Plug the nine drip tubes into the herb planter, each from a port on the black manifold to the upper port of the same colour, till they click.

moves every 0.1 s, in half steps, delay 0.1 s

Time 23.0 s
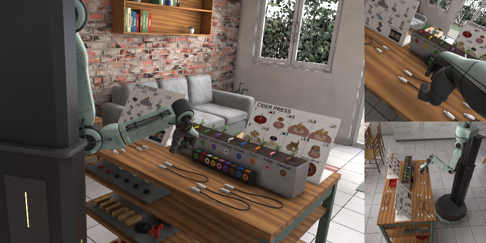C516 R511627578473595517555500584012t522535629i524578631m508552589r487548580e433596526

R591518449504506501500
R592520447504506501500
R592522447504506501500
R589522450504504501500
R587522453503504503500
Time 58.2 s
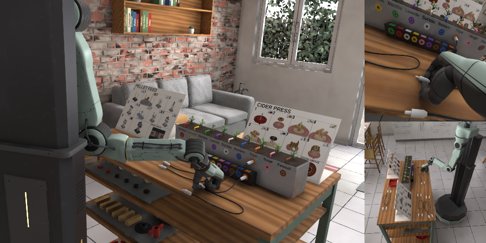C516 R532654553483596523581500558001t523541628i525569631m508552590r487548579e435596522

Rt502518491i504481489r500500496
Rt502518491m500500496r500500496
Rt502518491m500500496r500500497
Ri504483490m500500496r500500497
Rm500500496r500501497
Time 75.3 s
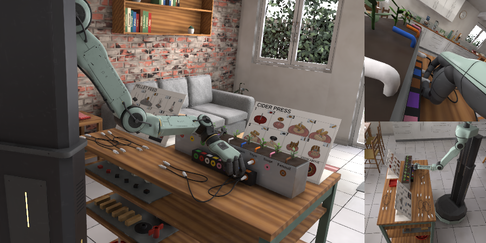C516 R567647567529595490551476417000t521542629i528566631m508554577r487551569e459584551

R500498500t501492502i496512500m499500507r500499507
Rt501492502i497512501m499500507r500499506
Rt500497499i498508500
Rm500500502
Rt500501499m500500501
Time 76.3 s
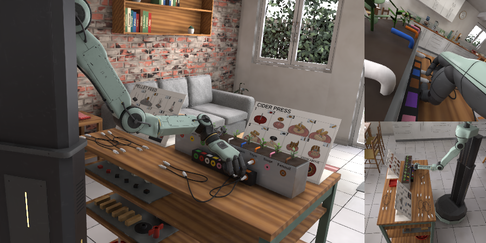C516 R565644568529595490551475418014t522534629i523581631m508553590r487549580e457585550

R473440508501484499500i500498500
R468444511503472500500i500498500
R464452515504460501500
R458466521504454501500
R451482525506452503500
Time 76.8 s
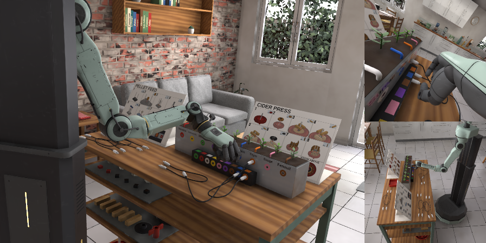C516 R557630571530595500570477433012t523534629i523579631m508553590r487549580e442593541

R443498528506450506500
R436510530506448506500
R434518528507448507500
R433522527507450507500
R433522527507450507500
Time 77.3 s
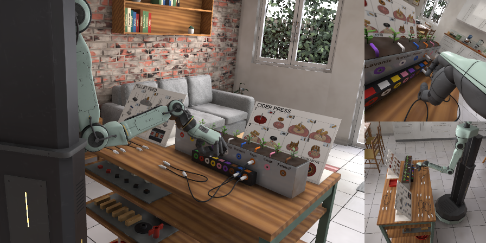C516 R539631580521596517595484472012t523534629i523579631m508553590r487549580e424597529

R433522527506450508500
R433522527506450508500
R434520531504448507500
R434518534503448508500
R436520535502450510500
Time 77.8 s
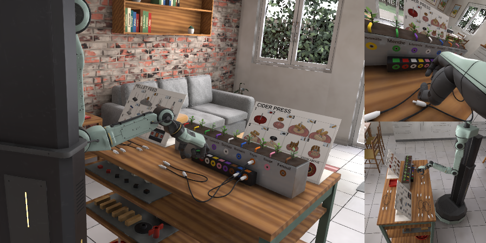C516 R520636588504596526598491520012t523534629i523579631m508553590r487549580e414598522

R439518535502450510500
R440518534502452510500
R448518528500458508500
R458516521500466508500
R471512513502476507500
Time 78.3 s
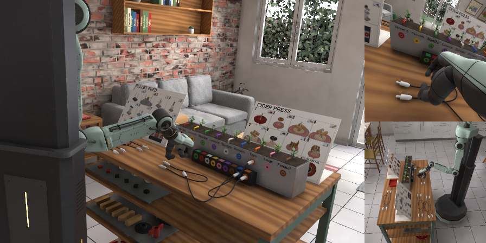C516 R503641596486596523581498559012t523534629i523579631m508553590r487549580e414598522

R482510507500484506500
R490506504502492504500
hold
hold
R500502503499500501500
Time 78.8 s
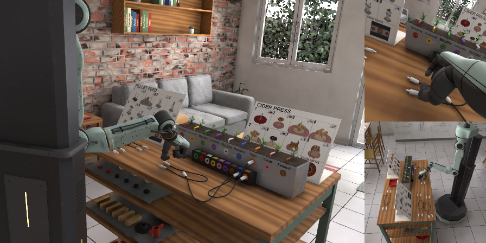C516 R499643598480596522574500567012t523534629i523579631m508553590r487549580e414598523

R493510513493504504500
R488522524489510509500
R485534533487512510500
R485538536486512512500
R495536526490508507500
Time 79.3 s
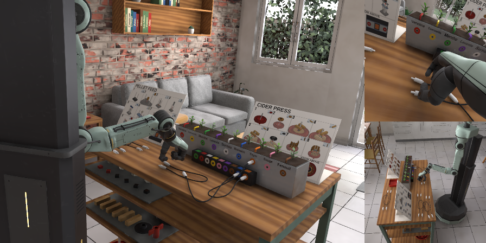C516 R496648603475596515578511561012t523534629i523579631m508553590r487549580e419598525

R506530514497504503500
R513520510
R517512511501500499500
R516510510504500493500
R510508507505500491500
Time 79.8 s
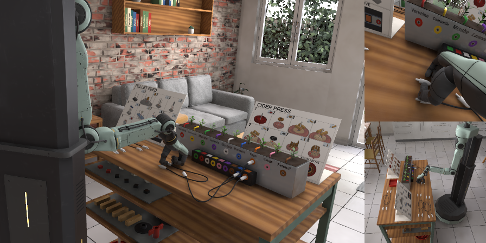C516 R499654607474595514580513559011t523534629i524576629m508553590r487549580e422598528

R504506504i499504503
R501506501501500499500i499505503
Ri499506503
Ri499506503
R500506500i499507504
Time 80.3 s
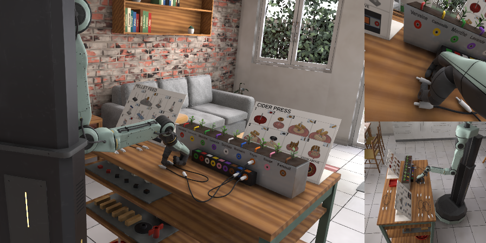C516 R500654608478596517580508559011t522534629i524575629m508553590r487549580e421598527

Rt500502500i499502503
Rt500505500i500497502
hold
Rt500504500i500496501
Ri500496501
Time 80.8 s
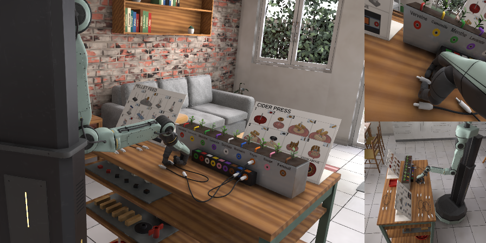C516 R500654609478596517580508559005t523539629i524573630m508553590r487549580e421598527

Ri500496501
Rt500503500i501496501
Rt500502498i500497499
Rt501510494i502492495m500500497r500500497
Rt502516490i503486491m500500496r500500496
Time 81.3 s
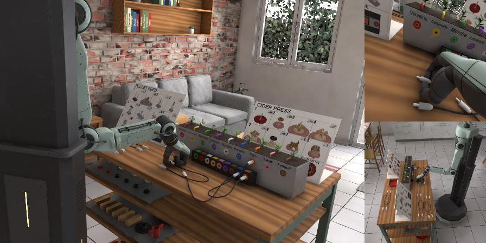C516 R500654609478596517580508559001t522541629i525569630m508553589r487549580e421598527

Rt502517491i503485492m500500496
Rt502517492i501484492m500500496r500500497
Rm500500496r500500497
Rt503517492m500500496r500500497
Rm500500496r500501497
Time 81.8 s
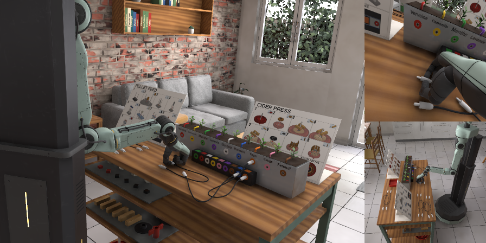C516 R500655608478596517580508559000t522542627i525567629m508553582r487549574e421598527

R499504499m500500496r500501497
R499498499
R499490499m501501497r500501497
R501474499t503515492i502486492r500501497
R506458497t503511495i502490495m500501497r500501497
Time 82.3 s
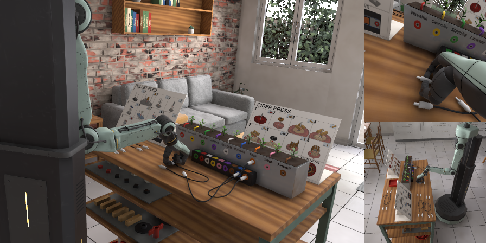C516 R500653608477596516580509559000t522543628i526567630m508554577r487550569e421598527

R508440497t502507497i498494497r500501498
R511426497t503508496i496493496r500501499
R517414497i499493496
R522406494t502511495i501491495m500500501
R524400492t502513494i501489494
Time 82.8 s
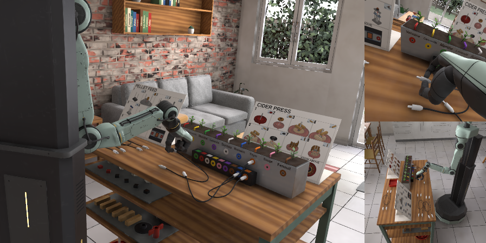C516 R503633607478596517580508559000t523542628i525568630m508554575r487552567e426597530

R524396492t502514493i502488493
R522396494t503516492i503486492r500500501
R521396495500502500500t503518490i503484490
R517396500501506499500
R510398507504508496500t503519491i503482490
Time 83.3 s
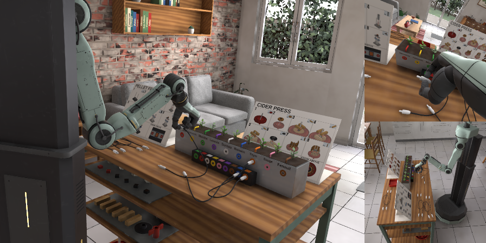C516 R509605605479596518581507557000t523543628i526568630m508554576r487552567e439594537

R500398514507514493500i502482489
R492400520510518490500
R485400527510524487500
R480402533511528486500
R478404537511528483500
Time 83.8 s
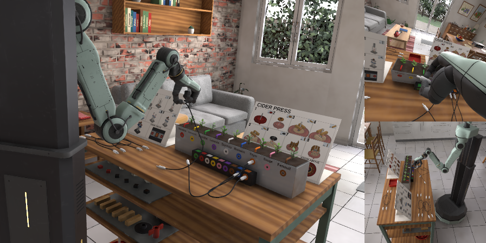C516 R508577611492596529591495542000t523543628i525568630m508554576r487552568e444591546

R477404539509528481500
R477404539509530481500
R477406539509530481500
R478408537507528481500
R480412536504528482500
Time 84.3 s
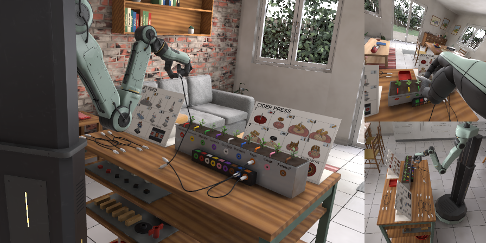C516 R503550622519591537596475513000t523543628i525568630m508554576r487552568e444584566

R481420534502526483500
R482430530503522486500
R488444524500518489500
R492458517500512492500
R496472510500508494500
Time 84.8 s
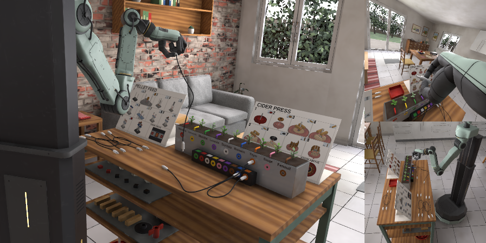C516 R499530629538586533592463492000t523543628i525568630m508554576r487552568e439574584

R499484504498506496500
Rt502514493i503486491r500500499
R499498501t502510496i502489494m500500499r500501498
Rt502508497i502491495r500501499
hold
